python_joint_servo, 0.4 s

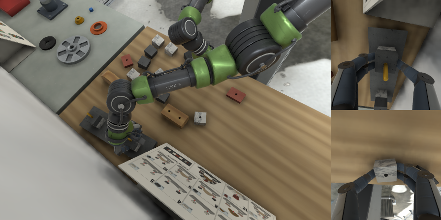R joints -16 -28 120 41 -99 101, 210 -108 23, -20 -5 -98, 24 -97 0, 38, tips 0 -28 145, 12 28 146, -12 28 146. L joints -34 37 52 -29 -62 -128, 648 -102 76, -1 -1 -100, 98 18 -2, 38, tips 0 28 144, 12 -28 146, -12 -28 146. Torso joints 726. Base. Camera 649 176 739, -23 -36 -91, -66 74 -13
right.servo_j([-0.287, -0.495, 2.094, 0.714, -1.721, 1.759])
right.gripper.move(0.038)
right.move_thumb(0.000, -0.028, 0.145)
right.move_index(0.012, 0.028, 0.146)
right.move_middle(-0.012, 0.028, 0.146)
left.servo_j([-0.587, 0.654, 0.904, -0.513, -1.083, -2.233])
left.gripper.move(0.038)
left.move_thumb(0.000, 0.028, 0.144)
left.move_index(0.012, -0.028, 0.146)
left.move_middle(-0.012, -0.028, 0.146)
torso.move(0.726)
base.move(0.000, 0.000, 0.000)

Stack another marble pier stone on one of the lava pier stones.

right.servo_j([-0.289, -0.494, 2.092, 0.714, -1.722, 1.759])
right.gripper.move(0.023)
right.move_thumb(0.000, -0.006, 0.137)
right.move_index(0.012, 0.010, 0.141)
right.move_middle(-0.012, 0.011, 0.141)
left.servo_j([-0.587, 0.651, 0.910, -0.512, -1.085, -2.234])
left.gripper.move(0.048)
left.move_thumb(0.000, 0.032, 0.145)
left.move_index(0.012, -0.033, 0.146)
left.move_middle(-0.012, -0.033, 0.146)
